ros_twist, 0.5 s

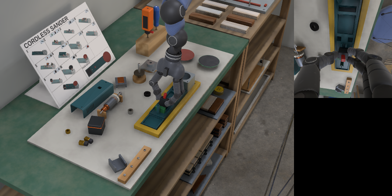R 627 -135 85, 13 13 -98, -94 32 -8, 24, tips 0 -24 176, 15 22 178, -15 22 178. Base. Camera 438 1167 1158, 15 -76 -63, -98 -19 0

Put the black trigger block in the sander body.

twist: {linear: {x: -0.004, y: -0.002, z: -0.007}, angular: {x: 0.00, y: 0.00, z: 0.00}}
gripper: {position: 0.009}
thumb: {thumb_x: 0.000, thumb_y: 0.000, thumb_z: 0.000}
index: {index_x: 0.000, index_y: 0.000, index_z: 0.000}
middle: {middle_x: 0.000, middle_y: 0.000, middle_z: 0.000}
cmd_vel: {linear: {x: 0.000, y: 0.000}, angular: {z: 0.000}}
